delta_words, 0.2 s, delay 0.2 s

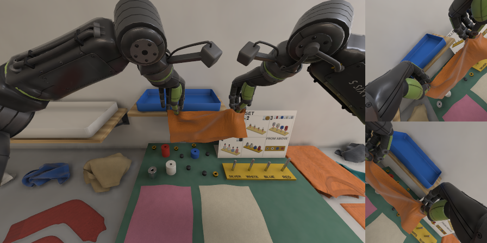R 169 174 352, 0 100 8, -24 -8 97, 0, tips 17 45 122, 21 60 126, 3 57 125, -12 52 122, -28 54 109. L -18 172 338, 1 99 10, -24 10 -97, 0, tips 16 -46 122, 22 -56 125, 4 -55 124, -13 -51 122, -28 -52 109. Base. Head 0 32. Camera 612, 0 52 85, 100 0 0

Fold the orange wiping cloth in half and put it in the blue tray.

R left 35 up 24 away 14 tipaway 3 cw 2t504536477i499472487m501489494r500500500l500500500 L left 37 up 25 away 26 tipaway 3 cw 2t505466477i498524488m501510496r500500500l500500500 B500500500 E501500
